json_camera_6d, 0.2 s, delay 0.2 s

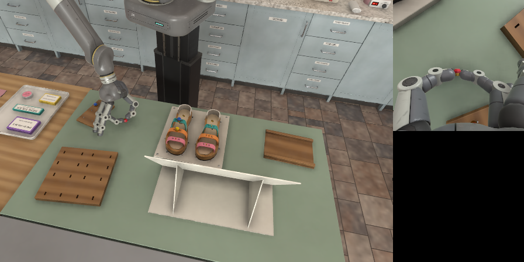R -304 -44 1108, 22 86 46, -74 45 -50, 8, tips 0 -19 158, 30 121 160, 0 13 160, -30 118 162. Base. Camera 847, 6 -66 -75
{"arm": {"position": [-0.304, -0.044, 1.108], "rotation": [0.638, 0.230, -0.735, -0.739, 0.450, -0.501], "gripper": 0.008, "thumb": [0.000, -0.019, 0.158], "index": [0.030, 0.121, 0.160], "middle": [0.000, 0.013, 0.160], "ring": [-0.030, 0.118, 0.162]}, "base": [0.000, 0.000, 0.000]}

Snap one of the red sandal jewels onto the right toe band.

{"arm": {"position": [-0.303, -0.043, 1.108], "rotation": [0.626, 0.204, -0.752, -0.744, 0.445, -0.499], "gripper": 0.000, "thumb": [0.000, -0.015, 0.156], "index": [0.030, 0.121, 0.160], "middle": [0.000, 0.005, 0.156], "ring": [-0.030, 0.119, 0.162]}, "base": [0.000, 0.000, 0.000]}
